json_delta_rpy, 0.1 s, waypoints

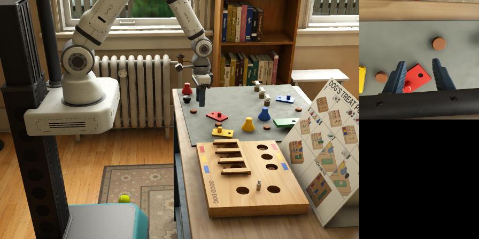R 482 73 77, 0 -1 -100, -16 99 -1, 41. Base. Camera 364 -1428 751, 2 89 -45, 100 -2 0

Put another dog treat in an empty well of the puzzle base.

{"arm": {"position": {"x": -10.5, "y": 22.2, "z": 0.9}, "rotation": {"roll": 0.4, "pitch": 0.3, "yaw": 2.7}}, "base": {"forward": 0.5, "left": 0.0, "turn_left": 0.0}}
